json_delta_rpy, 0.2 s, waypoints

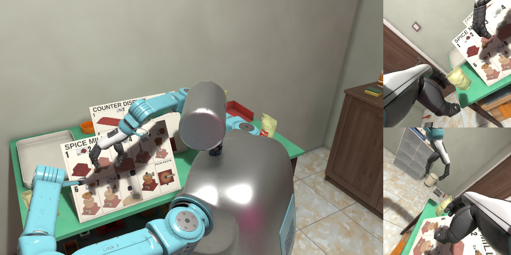R 500 12 243, 10 9 -99, 73 67 14, 52, tips 15 14 124, 21 80 125, 4 80 126. L 549 232 232, 16 -8 -98, -89 42 -17, 52, tips 15 -13 124, 21 -80 125, 5 -80 125. Base. Camera -164 752 936, 37 -79 -49, -90 -43 2

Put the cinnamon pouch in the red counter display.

{"right": {"position": {"x": 0.5, "y": 0.1, "z": 0.2}, "rotation": {"roll": -0.1, "pitch": -0.1, "yaw": 0.1}, "thumb": {"thumb_x": 0.0, "thumb_y": -0.7, "thumb_z": 0.3}, "index": {"index_x": 0.0, "index_y": 0.2, "index_z": 0.0}, "middle": {"middle_x": 0.0, "middle_y": -0.3, "middle_z": -0.4}}, "left": {"position": {"x": 75.3, "y": -41.9, "z": -9.7}, "rotation": {"roll": -0.2, "pitch": 0.2, "yaw": 0.1}, "thumb": {"thumb_x": 0.1, "thumb_y": -0.1, "thumb_z": 0.0}, "index": {"index_x": 0.9, "index_y": -0.2, "index_z": 0.0}, "middle": {"middle_x": 0.0, "middle_y": 0.3, "middle_z": -0.1}}, "base": {"forward": 0.4, "left": 0.6, "turn_left": 0.0}}
